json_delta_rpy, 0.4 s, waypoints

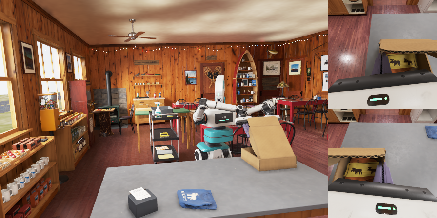R 602 -64 215, 67 -12 -73, -27 -96 -9, 3. L 647 182 217, 67 -10 -73, -6 -99 9, 3. Base. Camera 1983 -1166 672, -95 28 -13, 29 96 -4

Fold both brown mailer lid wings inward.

{"right": {"position": {"x": -15.9, "y": 2.0, "z": -24.6}, "rotation": {"roll": -1.3, "pitch": -7.1, "yaw": 0.1}, "grip": 0.03}, "left": {"position": {"x": -15.9, "y": 2.8, "z": -26.9}, "rotation": {"roll": -1.2, "pitch": -7.3, "yaw": 0.1}, "grip": 0.03}, "base": {"forward": -0.1, "left": 0.0, "turn_left": 0.0}}
